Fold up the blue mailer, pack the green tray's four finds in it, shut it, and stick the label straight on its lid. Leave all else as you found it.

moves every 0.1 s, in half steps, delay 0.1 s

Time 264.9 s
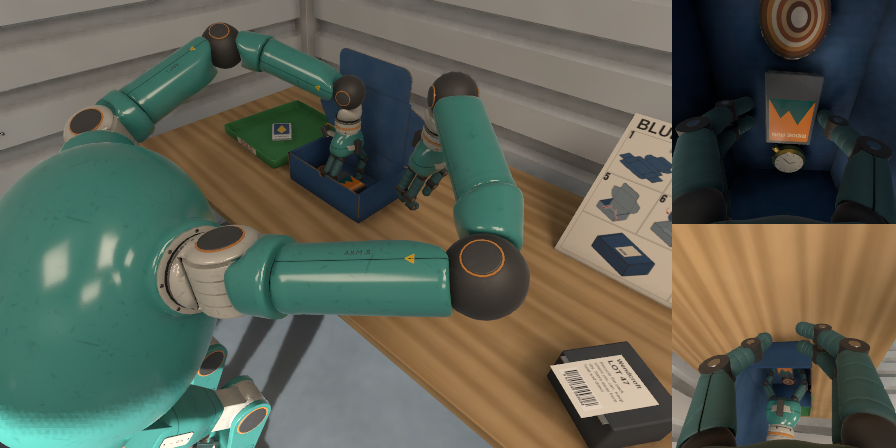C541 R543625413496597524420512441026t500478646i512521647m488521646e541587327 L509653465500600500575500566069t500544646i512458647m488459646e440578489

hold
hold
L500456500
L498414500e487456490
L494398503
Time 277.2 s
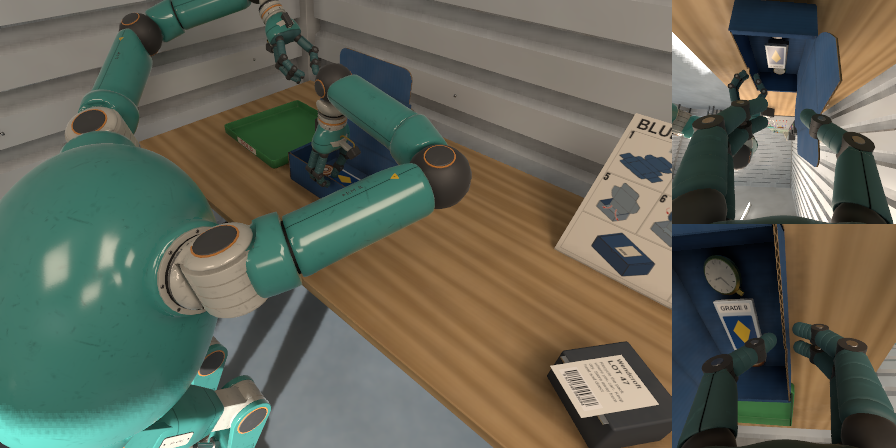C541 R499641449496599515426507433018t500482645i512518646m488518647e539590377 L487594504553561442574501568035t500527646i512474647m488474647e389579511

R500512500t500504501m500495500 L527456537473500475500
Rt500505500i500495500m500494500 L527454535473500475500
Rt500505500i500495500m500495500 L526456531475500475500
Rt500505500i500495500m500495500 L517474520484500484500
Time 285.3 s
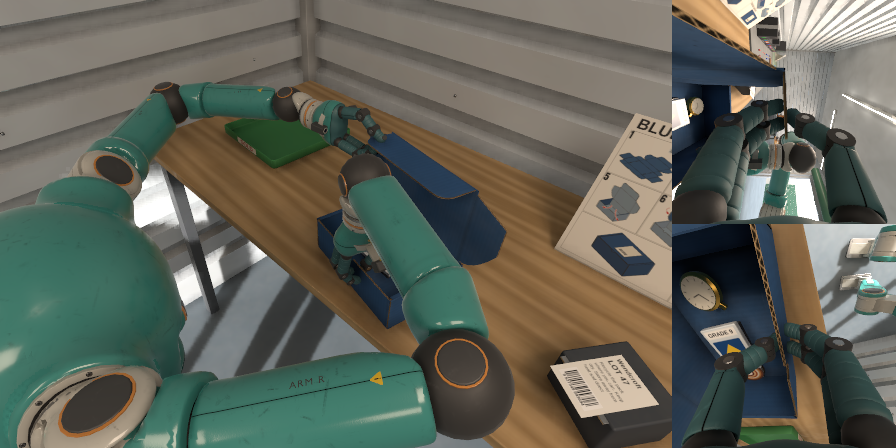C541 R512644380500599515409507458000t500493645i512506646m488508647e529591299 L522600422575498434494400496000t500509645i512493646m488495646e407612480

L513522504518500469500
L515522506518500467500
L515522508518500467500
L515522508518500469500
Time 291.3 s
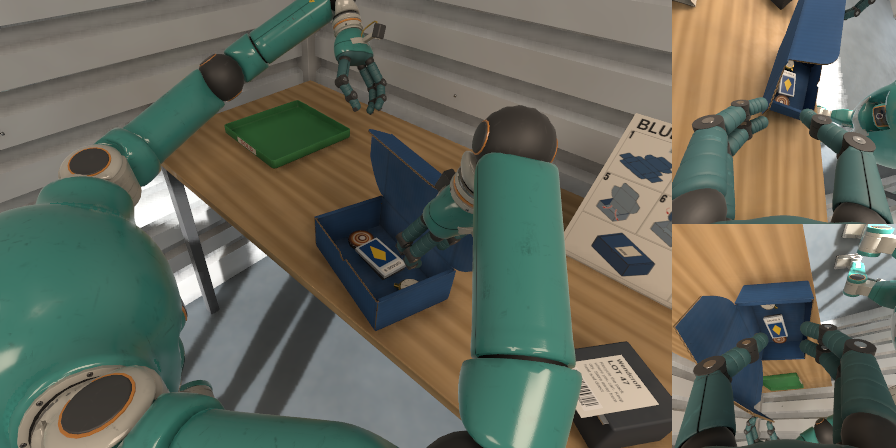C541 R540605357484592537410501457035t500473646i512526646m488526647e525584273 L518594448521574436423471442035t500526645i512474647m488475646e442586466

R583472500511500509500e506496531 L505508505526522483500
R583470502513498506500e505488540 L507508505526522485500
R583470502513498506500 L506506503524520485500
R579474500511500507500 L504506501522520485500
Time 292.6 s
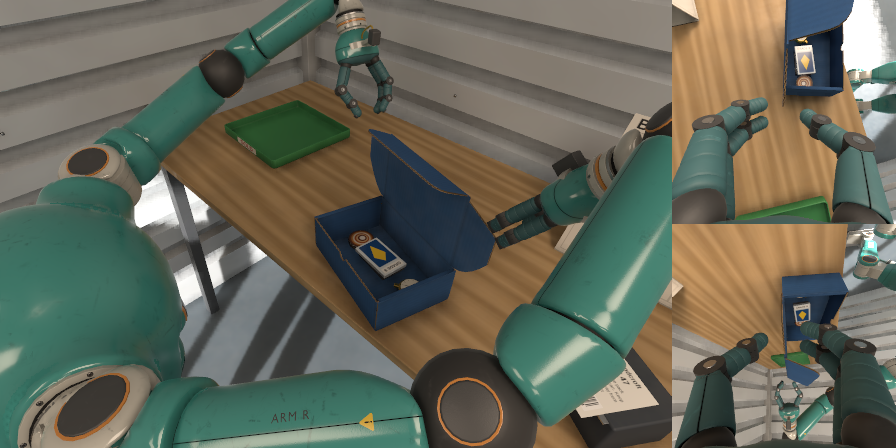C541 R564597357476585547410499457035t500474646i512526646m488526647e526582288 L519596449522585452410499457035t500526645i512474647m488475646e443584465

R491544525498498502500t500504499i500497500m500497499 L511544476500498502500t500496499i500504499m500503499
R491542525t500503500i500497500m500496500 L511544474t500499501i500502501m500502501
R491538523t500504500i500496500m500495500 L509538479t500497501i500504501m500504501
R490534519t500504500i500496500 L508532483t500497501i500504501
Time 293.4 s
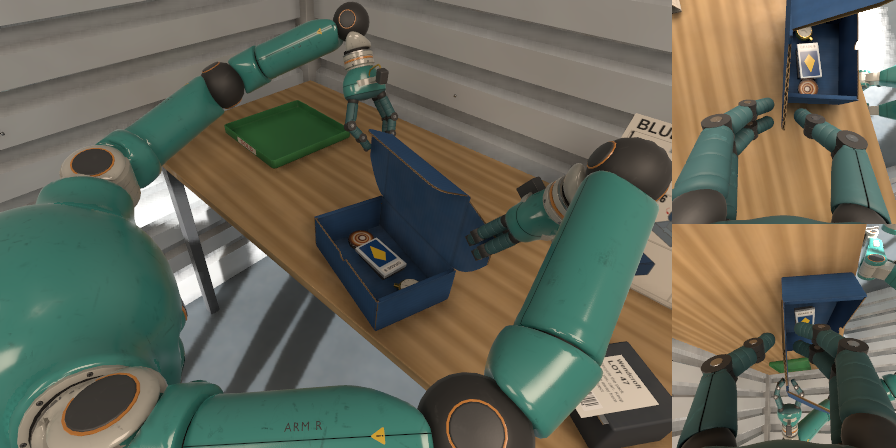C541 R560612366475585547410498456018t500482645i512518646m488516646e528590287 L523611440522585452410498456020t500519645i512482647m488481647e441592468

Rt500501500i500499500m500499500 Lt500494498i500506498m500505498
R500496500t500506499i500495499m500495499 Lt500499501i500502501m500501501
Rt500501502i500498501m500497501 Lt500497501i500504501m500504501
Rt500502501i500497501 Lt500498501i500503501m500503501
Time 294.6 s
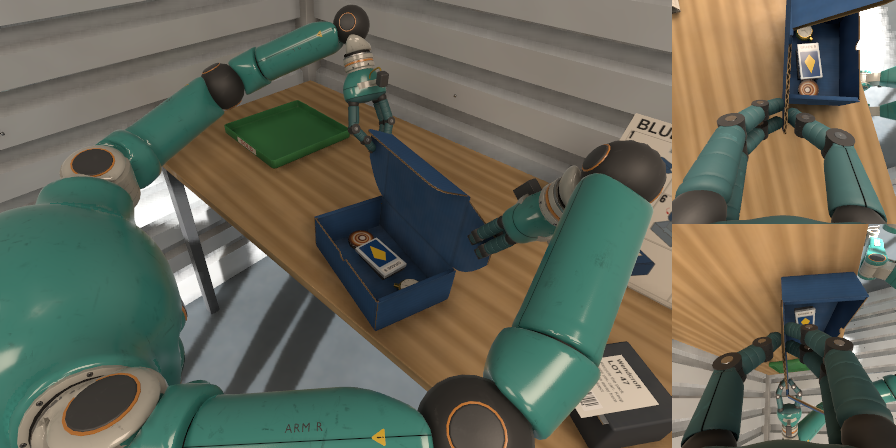C541 R560612366475585547410498456001t500489646i512507647m488508647e529591287 L523612440522585452410498456000t500509645i512493647m488493646e441592468

Rt500522488i500487492m500484492 Lt500480489i500517492m500515493
Ri500486493m500484492
hold
Rt500519490
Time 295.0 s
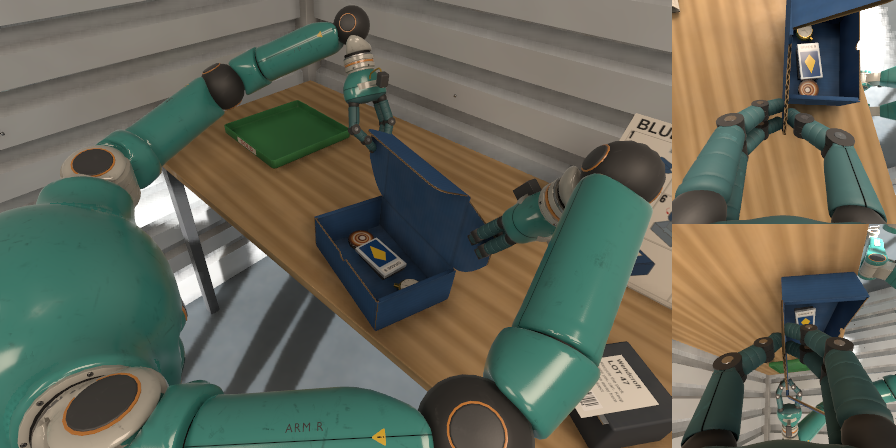C541 R560613366475585546410498456000t500492645i512507646m488507646e529591287 L523612440522585452410498456000t500508645i512494647m488493646e441592468

hold
R500500498500502500500 L498500500500498500500
R491498495500516500500e494494467 L491500495500484500500
R483498492502530498500 L485498490500470498500
R479498493502536498500 L480498486502464498500
R479498493500538500500 L482500486502462498500
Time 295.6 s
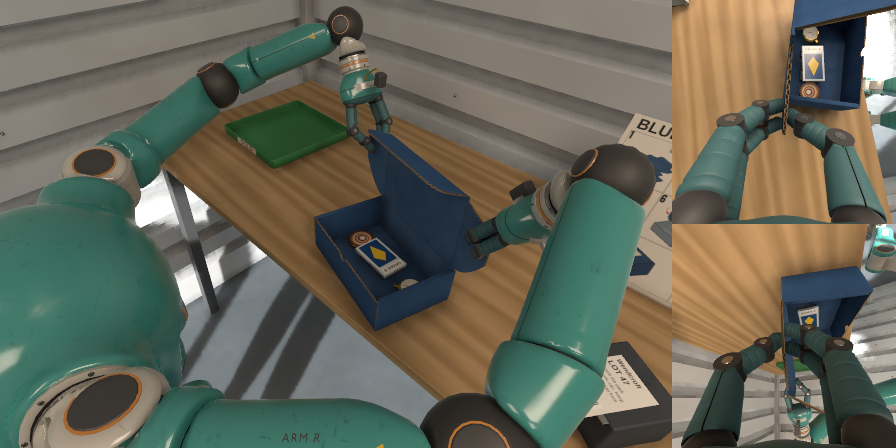C541 R558613365483585550405499469000t500492645i512506646m488507646e527590278 L521612439530585456418499443000t500508645i512494647m488493646e434592472

R477500495500538500500 L484500486500462498500
R478500499502538498500 L484500484500464498500
R476500501502536498500 L486500482500464498500i500515492m500517491
R476500501502536500500 L487502479500464498500
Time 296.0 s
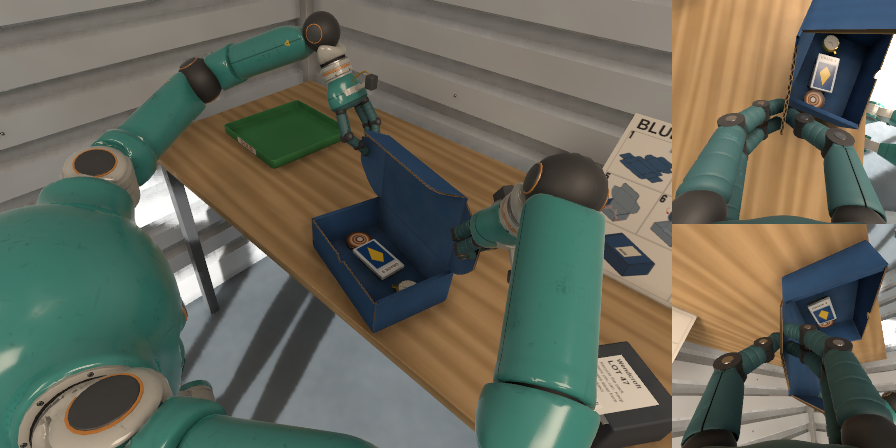C541 R554613364500585553400501498000t500492645i512506646m488507646e524589269 L518612437542585467437501422000t500508645i512494647m488492647e425591475

R476500503502538500500 L489502479500462498500
R478502505502538500500 L489502479500462498500
R479502507502536500500e493482495 L491502479499464496500
R479502509502536498500e494480497 L493502477499464496500
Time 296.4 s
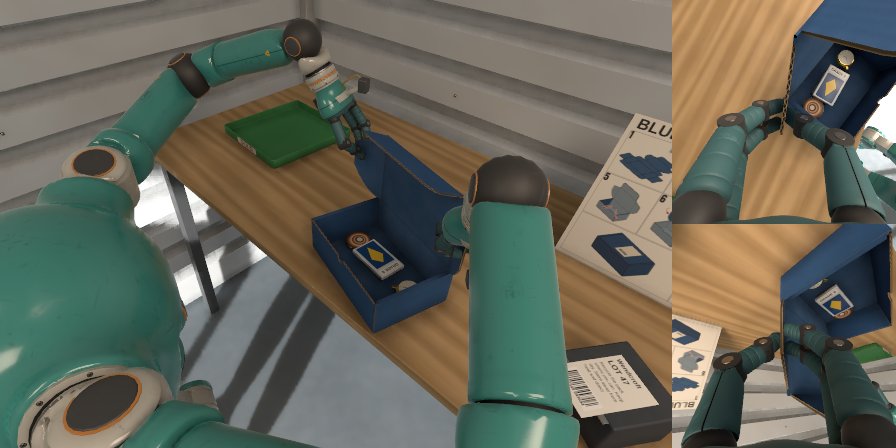C541 R550613364513584553403501523000t500492645i512506646m488507646e523587265 L515612434550584479458502409000t500508645i512494646m488493646e422589475

R479504509502538498500 L495502476500462498500
R481504510502538500500 L499504478500462498500
R486504514502536500500 L505504479499464496500
R492504517500536500500 L512504482498464496500e530488486
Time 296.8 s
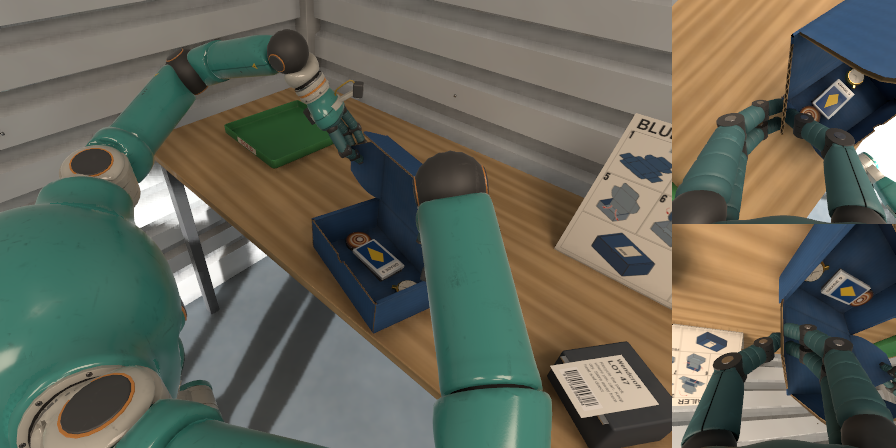C541 R545613365531583547414502552000t500492645i512506646m488506646e522583267 L514612429556583496489503401000t500507645i512494647m488493646e424586474

R496506519500538500500 L516504484498462498500i500517492m500516493e540484481
R499506520502538500500 L518504484500464498500
R499506520502538500500 L520504483499464496500
R499508520504538498500 L520506483499464496500
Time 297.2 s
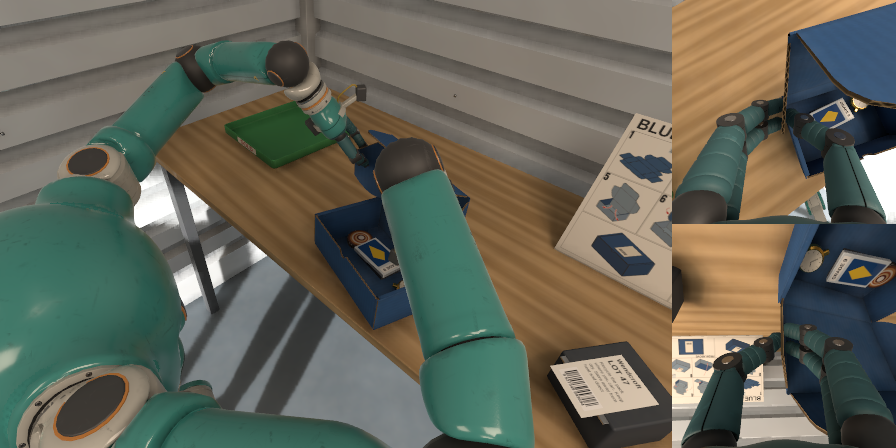C541 R544613369543582539432501574000t500492645i512506645m488506646e524581275 L516612426557582510516502401000t500507645i512493647m488493646e432584470

R496514517507534491500 L514510480502466488500
R492520513510532485500 L507516479505468479500
R494524513514532480500i500488494 L510520483507470477500
R502526516516532480500 L516522486507470475500
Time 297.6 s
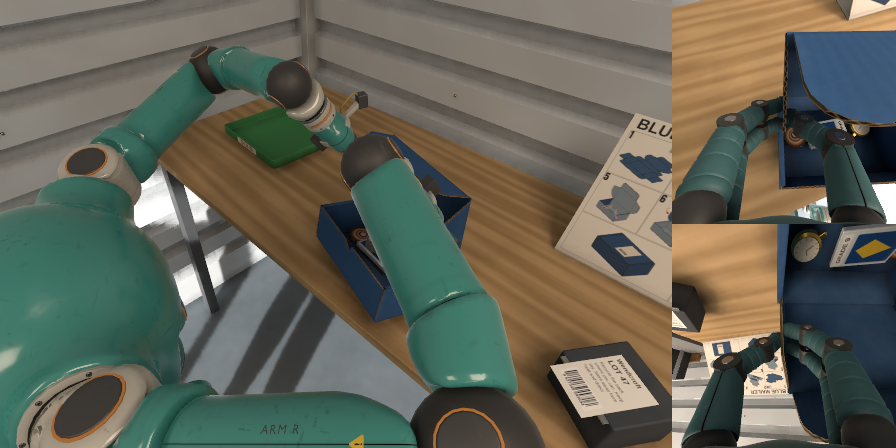C541 R543614371556576532450500587000t500492645i512506645m488507646e525580281 L518614423560576525538500407000t500508645i512493647m488494646e438583467

R508526517516532482500 L522522485505472473500
R506526515516528482500 L521522487505474473500
R507530509515516478500e506516528 L517526494509486475500
R512534502513504474500e505520507 L514528500513498474500
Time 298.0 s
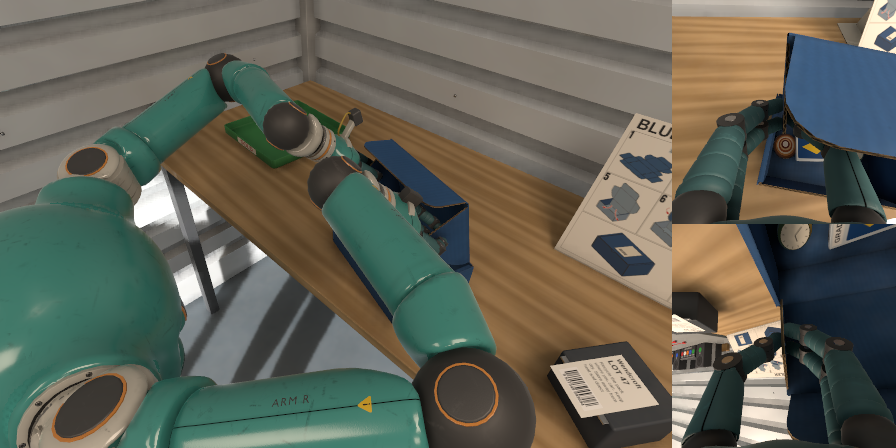C541 R543618374575561526472493596000t500492645i512506646m488506646e527583290 L522618420567561542557494418000t500508645i512493647m488493646e448587462

R514536500510498470500 L513530504515504472500i500518490m500515493
R514538500508498471500 L513532504517506472500e503528506
R516538500508498471500 L513534504517504474500e506526503
R516536502509498473500 L513532504515504474500
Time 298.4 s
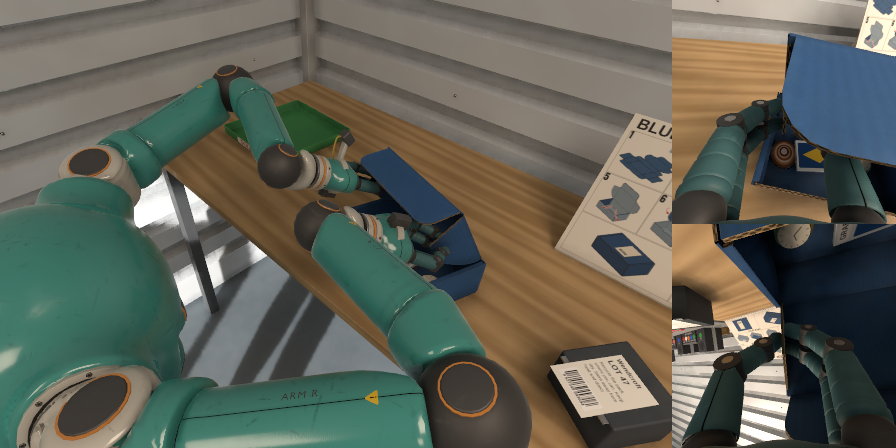C541 R545624374585541532469491595000t500492645i512506646m488506646e528589290 L524624421579541546553491416000t500508645i512493647m488493646e449593463

R516530502507498477500 L513526504512504480500
R514522502506500481500 L512518502510504485500
R512522502504500485500e503516508 L511520495506504487500e515460478
R512522502502500488500e503516508 L510520497507502489500e525398457
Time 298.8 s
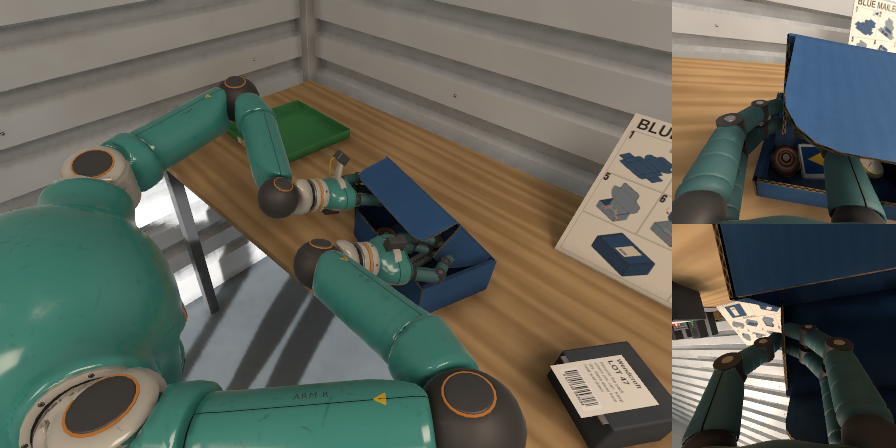C541 R548629375590525535466491594000t500492645i512506646m488506646e530595291 L526629421585525547550491414000t500508645i512493647m488493646e451594461

R510512501501500490500 L505508507505500491500e517408458
Le505458479
R502506502 L501500506500500500500
hold
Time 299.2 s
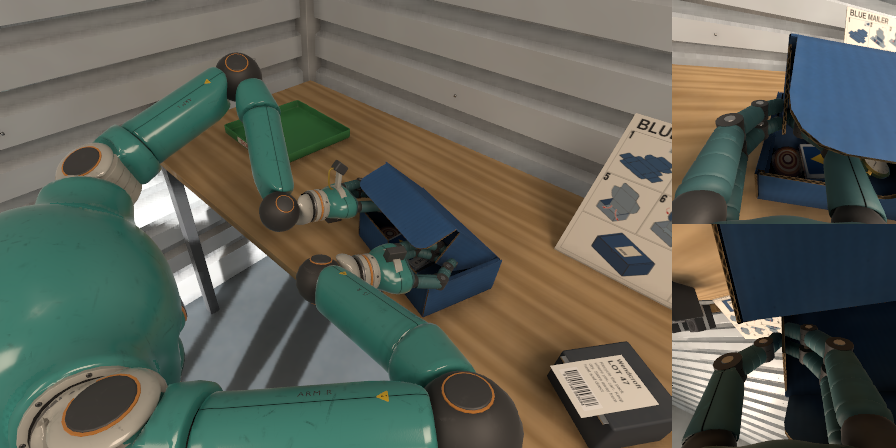C541 R549631375591520536466491593000t500492645i512507646m488506646e530597292 L527631422586519547549491413000t500508645i512494646m488493646e453582456

R502504502500500500500
hold
L502498500
R502504500 L504498501
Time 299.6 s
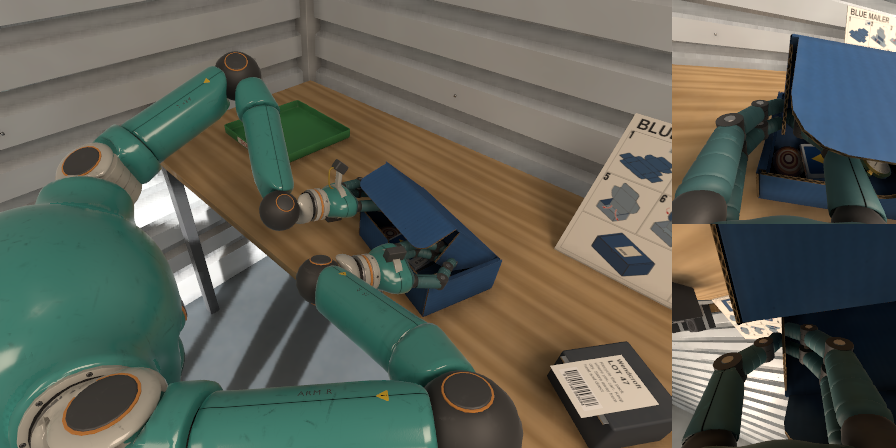C541 R549631375591519536465491593000t500492645i512507646m488506646e530597292 L527631422586520547549491413000t500508645i512494646m488493646e453582456

hold
hold
Rm500486493 L500498500
Rt500509495i500494497m500493497
Rt500499500i500501500m500500501
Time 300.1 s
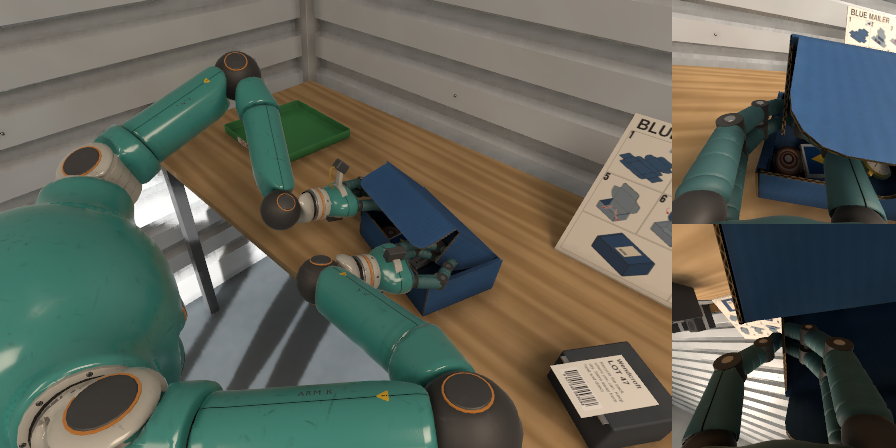C541 R549631375591519536465491593000t500492645i512507646m488506646e530597291 L527630422586520547549491413000t500508645i512494646m488493646e453582456

Rt500498500i500502500m500502500
Rt500497500i500503500m500503500
Rt500497500i500504500m500504499
Rt500492500i500509500m500509500
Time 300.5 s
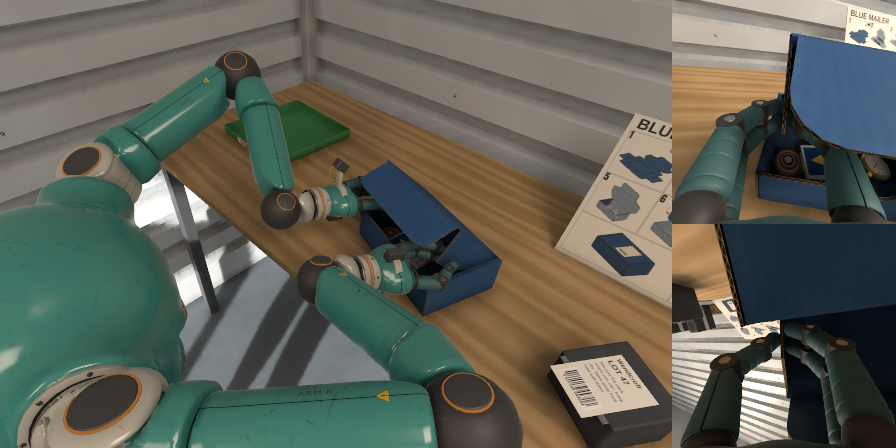C541 R549631375591520536465491593005t500488645i512510646m488509646e530597292 L528630422586519547549491413000t500508645i512494646m488493646e453582456

Rt500490500i500509501m500510501
Rt500491500m500508501
Rt500494500
Rt500499500i500502500m500502500
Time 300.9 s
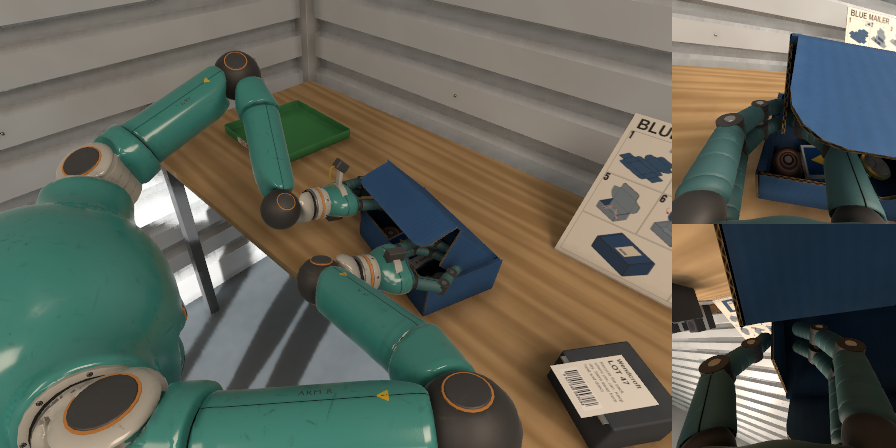C541 R549631375591520536465491593024t500477645i512518647m488518647e530597292 L527630422586520547549491413000t500508645i512494646m488493646e453582456

Rt500502500
hold
Rt500502500
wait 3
R485498494
R463492482t500499500i500501500m500501500
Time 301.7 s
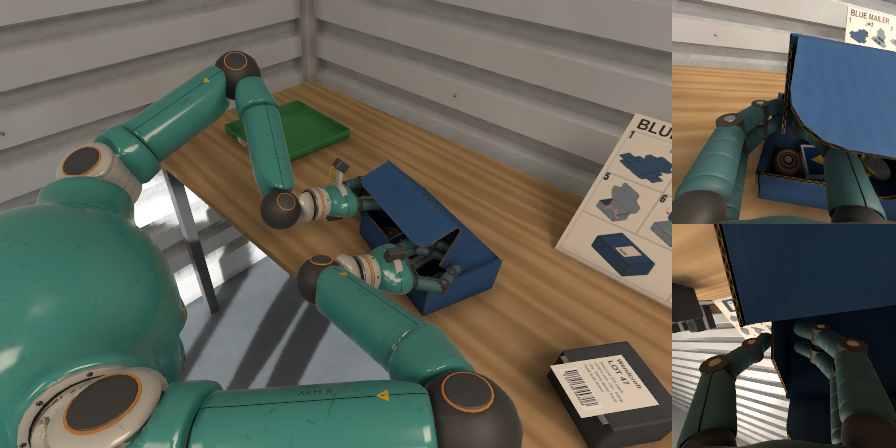C541 R549631375591520535466491593023t500479645i512519646m488519647e530597292 L527630422586520547549491413000t500508645i512494646m488493646e453582456

R456488469498500502500t500495500i500506500m500505500
R463488460497500506500
R487492449492500517500
R518494435487500528500i500502500m500502500e482462404
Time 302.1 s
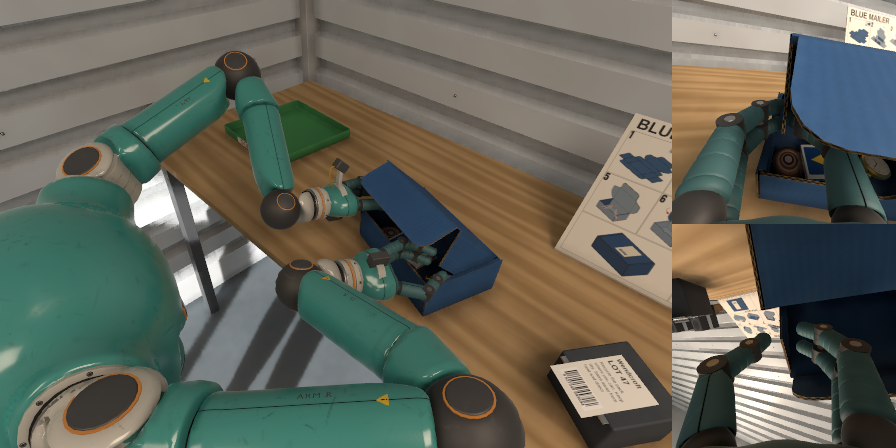C541 R540629368590524536465492593031t500475645i512524646m488523647e529595286 L527630422586520547549491413000t500508645i512494646m488493646e453582456

R535494425484502532500e469450385
R537494425484502534500t500499500m500501500
R533488441490506534500t500491500i500509500m500509500
R528474464498516533500t500483500i500517500m500518500
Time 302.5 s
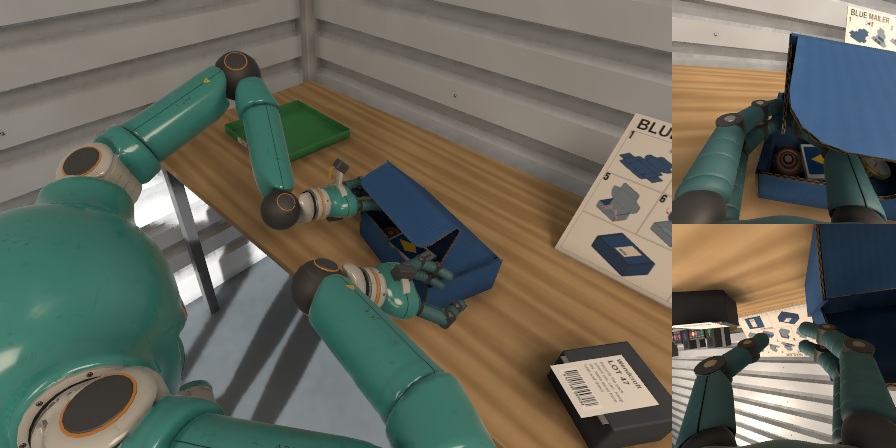C541 R547628352582548530469494595034t500474645i512525646m488525647e522586263 L527630422586520547549491413000t500508645i512494646m488493646e453582456

R520468483502522530500t500482500i500518500m500518500
R514462498505526526500t500488500
R511462505507528525500
R511462509507530523500
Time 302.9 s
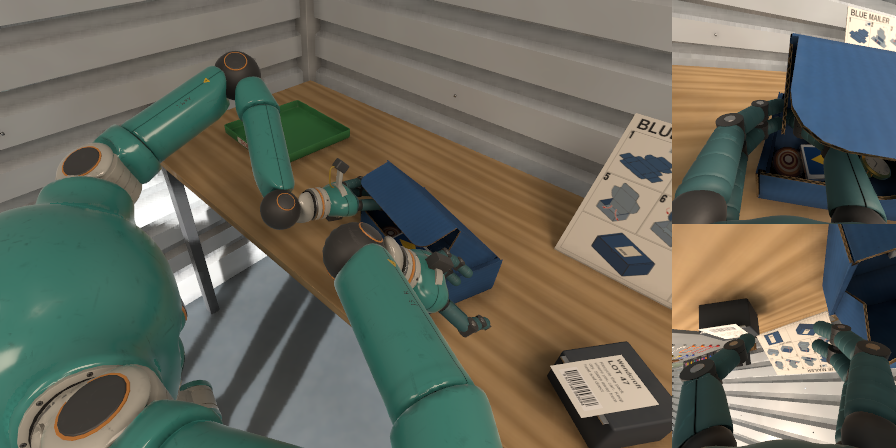C541 R551621349574565518487487598069t500456646i512542647m488542647e521581265 L527630422586520547549491413000t500508645i512494646m488493646e453582456

R511460509507530523500
R509462511507530523500
R508464513509530521500e503476540
R506468515509528521500
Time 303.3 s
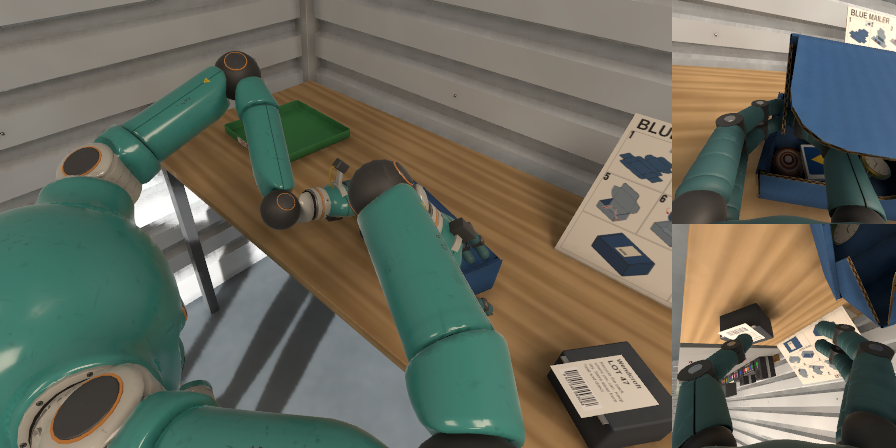C541 R553614350566575508510481598071t500456646i512544647m488543647e522578272 L527630422586520547549491413000t500508645i512494646m488493646e453582456

R503470520507528521500
R499476526507530523500 Li500517492
R496480535509530523500
R491488541509528521500e499484559
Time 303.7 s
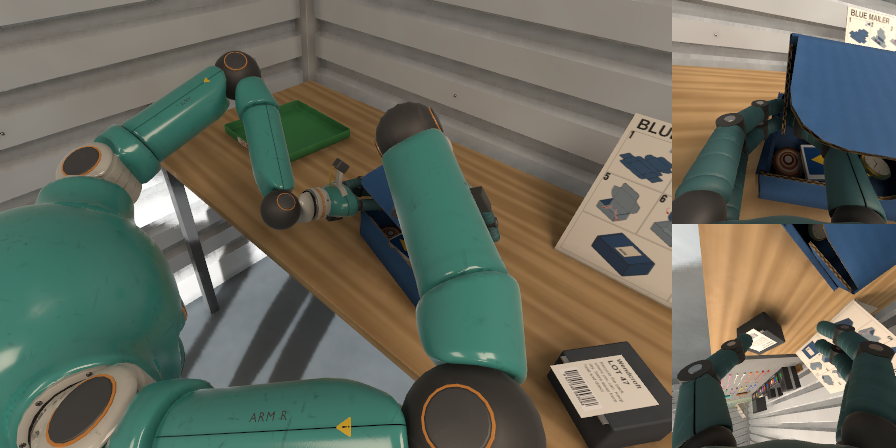C541 R553607355551586498538479590071t500456646i512544647m488543647e523573285 L527630422586520547549491413000t500508645i512494646m488493646e453582456

R488492548507528521500e491474560
R484496552507530521500e490478564
R481498555509530521500
R481500555509528523500
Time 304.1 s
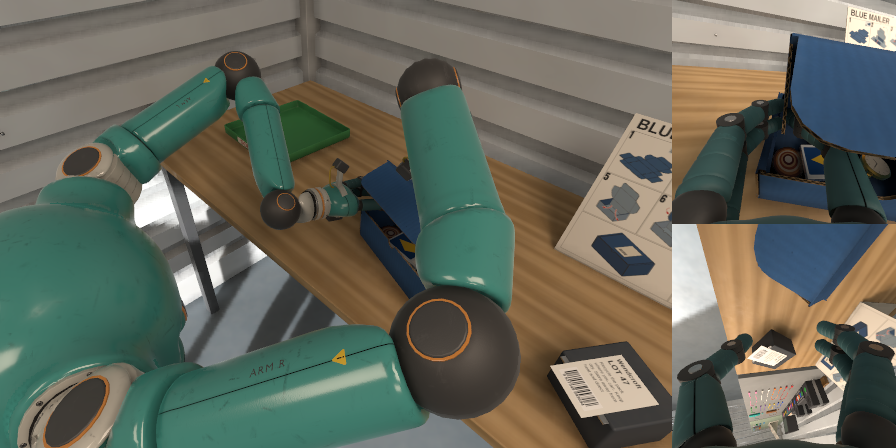C541 R550606364537593494557482580071t500456646i512544647m488543647e522569296 L527630422586519547549491413000t500508645i512494647m488493646e453582456

R483500555509528523500
R483500555509528523500
R481500557509528521500
R481500555507530521500
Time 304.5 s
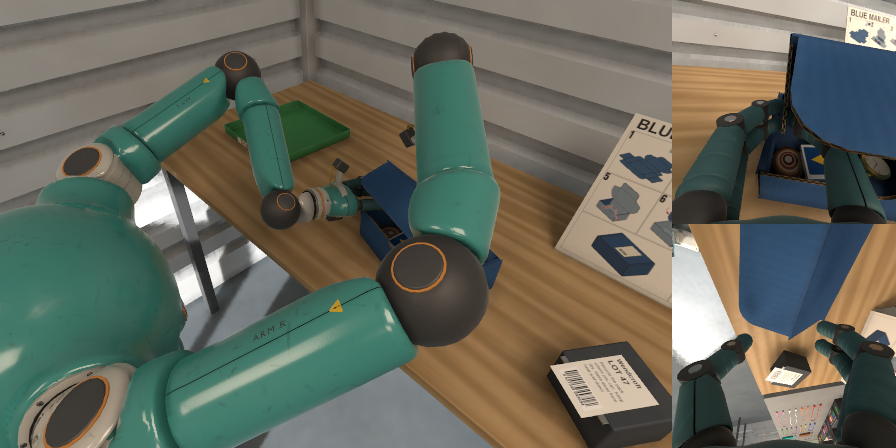C541 R545606378517598495578490562071t500456646i512544647m488543647e520571314 L527630422586520547549491413000t500508645i512494647m488493646e453582456

R481500555507530523500
R483500555509528523500
R487500540506520515500
R494500517503508506500
